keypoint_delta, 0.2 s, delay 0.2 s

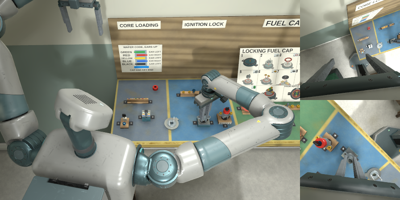R 256 1070 820, 1 100 -1, -83 0 -56, 23. L -287 633 947, 0 100 0, 98 0 -19, 128. Base. Camera 1133, -2 75 66, 100 2 0

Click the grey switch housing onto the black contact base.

R502502500508500507486499492 L502500502 B500500500
